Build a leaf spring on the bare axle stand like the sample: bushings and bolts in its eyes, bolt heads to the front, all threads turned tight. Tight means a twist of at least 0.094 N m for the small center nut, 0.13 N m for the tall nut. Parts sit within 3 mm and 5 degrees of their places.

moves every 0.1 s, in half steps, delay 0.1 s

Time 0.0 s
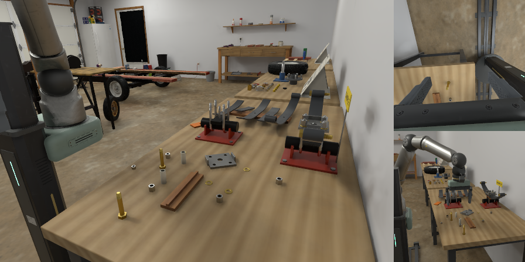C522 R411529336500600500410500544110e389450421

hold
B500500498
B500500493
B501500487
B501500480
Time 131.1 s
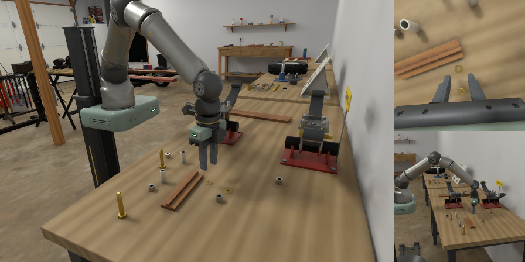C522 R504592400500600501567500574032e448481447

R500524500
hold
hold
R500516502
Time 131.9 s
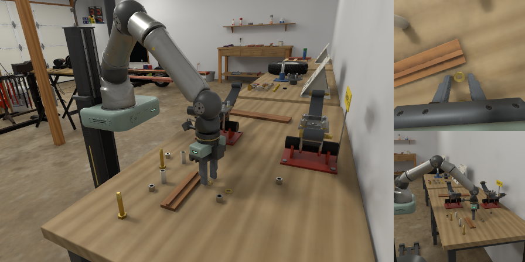C522 R504602400500600500567500575032e450486445

hold
hold
R500500500500500500467
hold
hold
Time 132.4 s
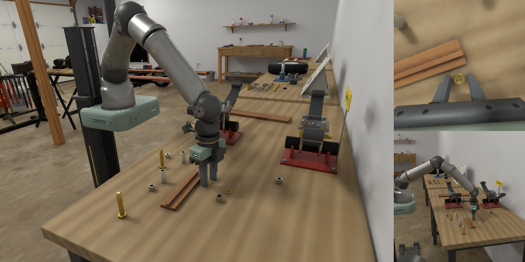C522 R504602400500600500567500575024e450486445

hold
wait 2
R500476500
R500446502
R501412508
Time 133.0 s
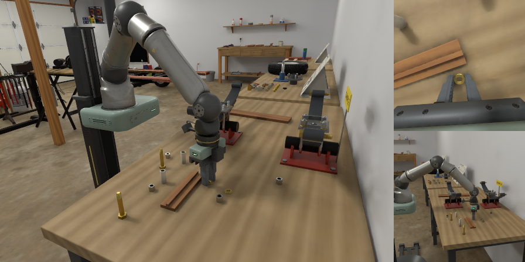C522 R504598400500600500567500575021e449483447

R502388514
R502374525
R502376539
R504382557e472432554
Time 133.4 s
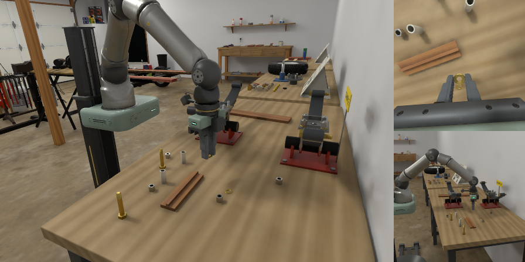C522 R504574404501600500567500575021e444467457

R505392574
R506412594
R509432613
R512456623
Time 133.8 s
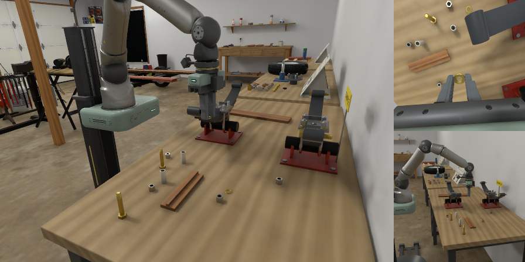C522 R506552423501600500567500575021e438453472

R511478627
R513498631
R510510633
R511522631
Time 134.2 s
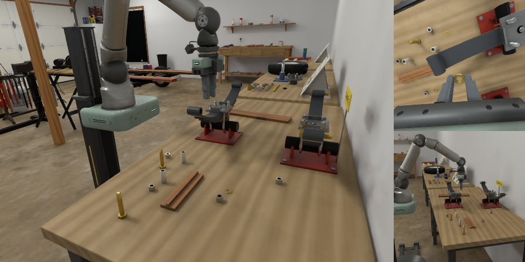C522 R508548447501600500567500575021e436447484

R511528629
R510532619e508496527
R509532604
R506534570
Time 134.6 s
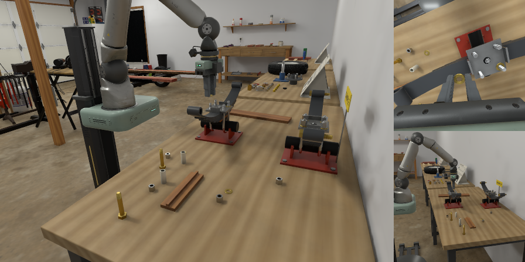C522 R510555478500600500567500575021e438444494

R503534537
R500522512
hold
R500500500
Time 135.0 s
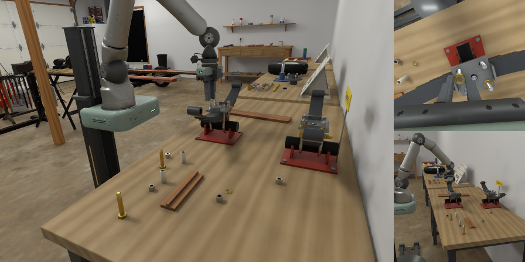C522 R511560485500600500567500575021e441445494

hold
hold
hold
R500510500
R500522498
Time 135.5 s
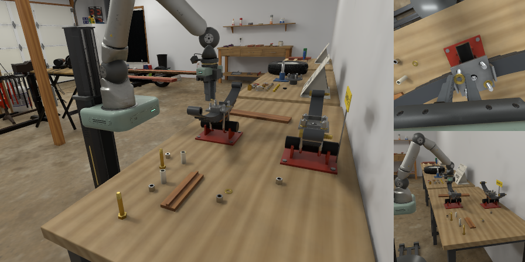C522 R511561486500600500567500575021e441445494

R500530498
R500530500
R500530500500500502500
R500526500
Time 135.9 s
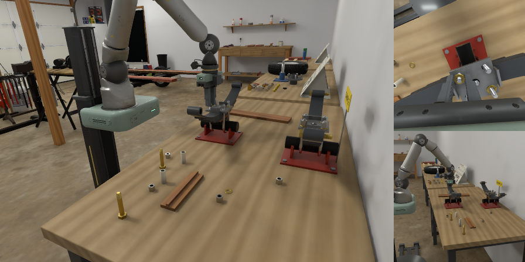C522 R511567485500600500567500575021e444447492

R500514500
hold
hold
R500502500500500500510
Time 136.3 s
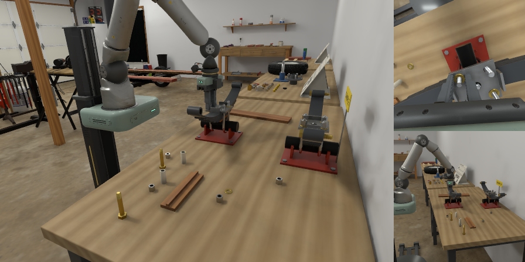C522 R511569485500600500567500575021e446448491

R500502500500500500509
R500500500
hold
R500486500
R500462500
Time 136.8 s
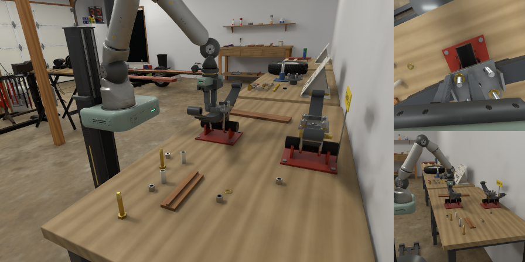C522 R511569485499600500566500575030e445448492

R499442492
R502430476
R506442446
R507474412
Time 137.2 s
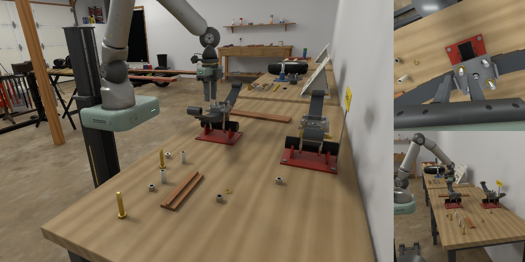C522 R511556482500600500566500575030e439444494

R507502384
R510512370e514530431
R510514366e515536425
R508514364e517540430
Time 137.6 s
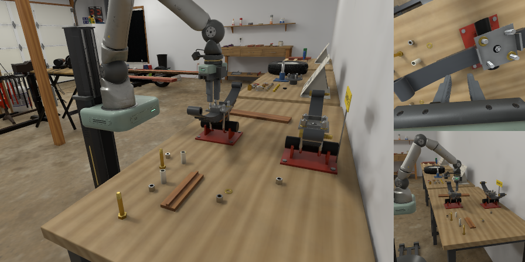C522 R513556460499600500566500575030e441448484

R510514364e518544432
R510514364
R508518366
R510520370
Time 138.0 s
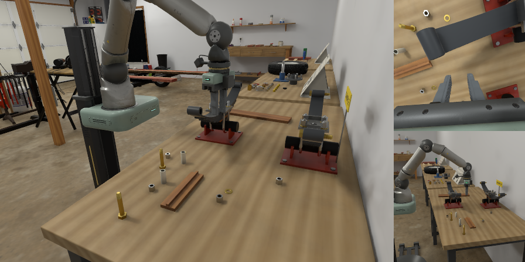C522 R515559429499600500567500575030e445458469

R508530378500500498503
R509548388
R508566406
R507580426
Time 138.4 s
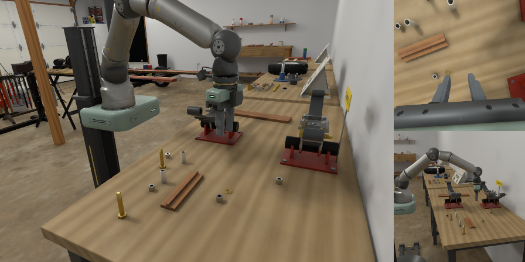C522 R517567400500600501566499575033e452479451

R504590446
R503594466498500500500
R503586482
R503568492
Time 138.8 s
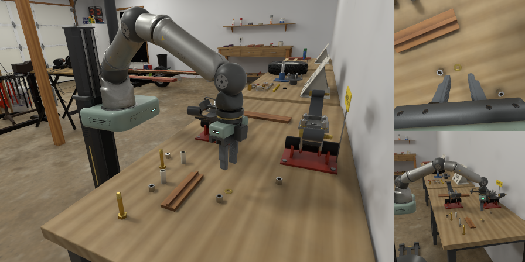C522 R517587389500600501566500575033e456494444

R503542496
hold
R500502502
hold
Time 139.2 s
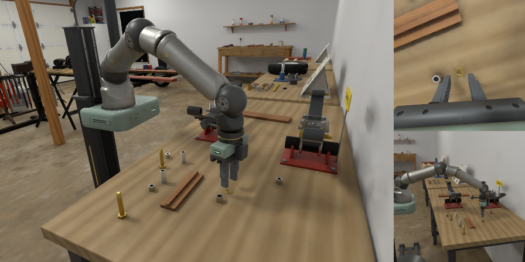C522 R518595388500600500566500575033e457497443

hold
hold
R498516500
R498532500
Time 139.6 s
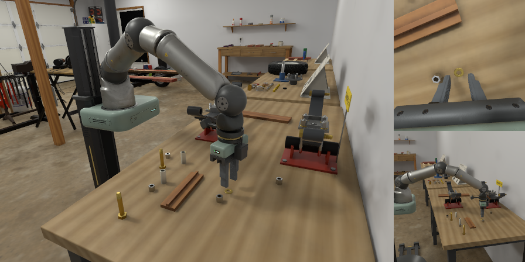C522 R517596389500600500566500575033e457498443

R498538500
R500528498
R500516500
hold
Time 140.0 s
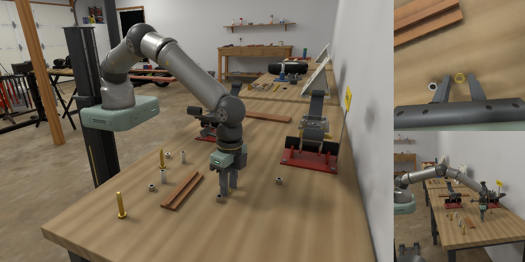C522 R517602388500600500566500575033e458501442

hold
R500500500500500500467
hold
hold
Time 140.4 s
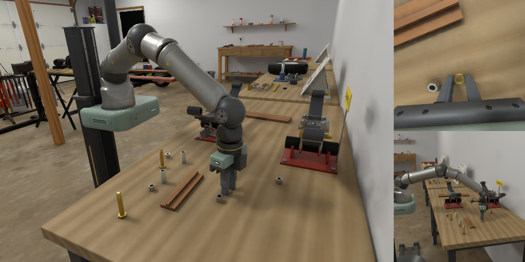C522 R517602389500600500566500575022e458501442

hold
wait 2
R500476502e490486499
R501450506500498500500
R500422524500496500500
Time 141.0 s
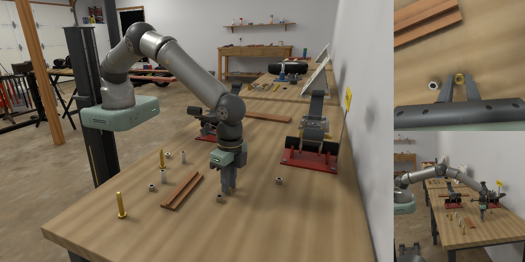C522 R517597389500600500566500575021e457498443

R501406547500492500500
R499410577500486500500
R499430601500482500500
R500448617502480500500
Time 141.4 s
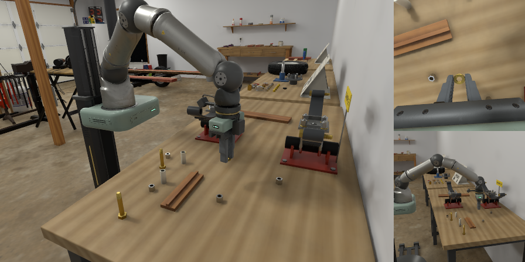C522 R517579405500600499558500581021e452478452

R500458623502480500500
R500462623502480502500
R501462626500478502500e481442556
R501464626500478500500e479448556
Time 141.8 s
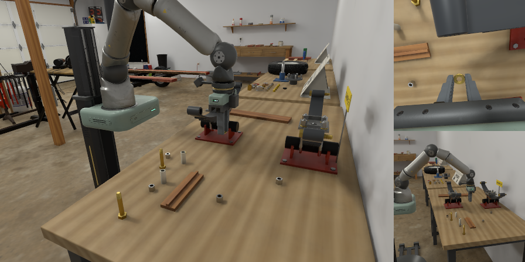C522 R517571429500600500547500588021e449466462

R499464625502478500500
R500462623502480500500
R500462623502480500500
R499464625502478500500
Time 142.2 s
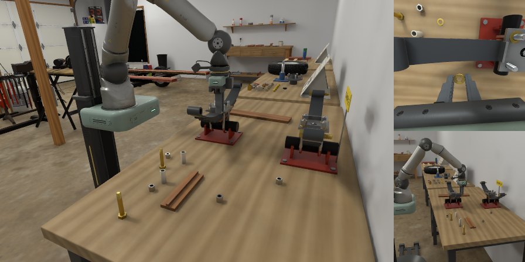C522 R517561460500600500530500595021e444452479

R501464626500478502500
R500464623500480502500
R500468617502480500500
R499488599502482500500
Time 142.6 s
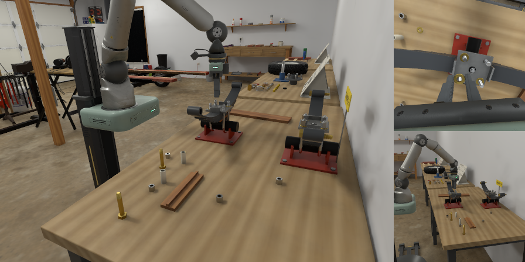C522 R517554487500600500514500599021e441446491

R501512575502486500500
R501532545
R499538518500498500500e520512489
R499526504
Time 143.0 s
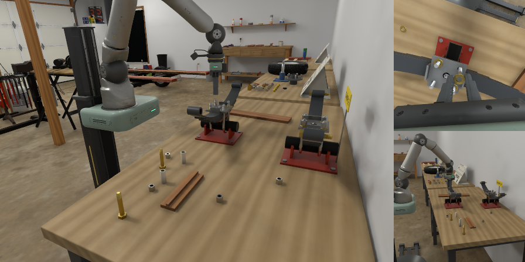C522 R517559498500600500507500600021e445447493

hold
hold
hold
hold
R500510500
